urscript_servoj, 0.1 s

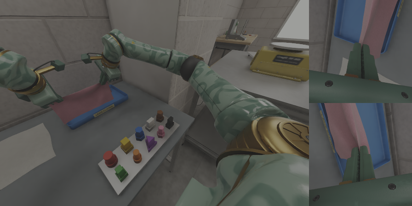R joints 110 41 -77 85 -125 83 -76, 706 -199 179, 54 26 -80, 82 5 57, 2. L joints 124 10 -99 74 -121 76 -42, 695 -18 177, 57 -19 -80, -82 -5 -57, 2. Torso joints 176. Base. Camera 204 -60 418, 55 -54 -63, -70 -71 0
servoj([1.9139, 0.7216, -1.3488, 1.4899, -2.1737, 1.4506, -1.3350]) # right
rq_move(251) # right
servoj([2.1623, 0.1687, -1.7279, 1.2980, -2.1150, 1.3212, -0.7269]) # left
rq_move(251) # left
set_torso([0.176])
set_base([0.000, 0.000, 0.0000])

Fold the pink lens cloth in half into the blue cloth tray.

rq_move(255) # right
rq_move(255) # left
set_base([0.009, 0.001, -0.0133])
